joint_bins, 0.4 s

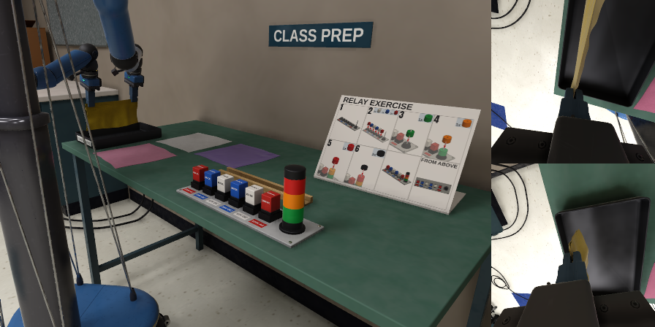R joints -16 36 62 7 -88 56, 655 -28 175, 14 16 -98, -64 -74 -21, 2. L joints -21 11 101 -12 -108 -24, 498 106 174, 13 16 -98, -63 -74 -21, 2. Torso joints 830. Base. Camera -1050 -740 436, 94 9 -31, 10 -99 1

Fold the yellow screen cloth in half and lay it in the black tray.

128 130 124 128 131 128 3 129 128 127 128 129 127 1 128 130 131 128
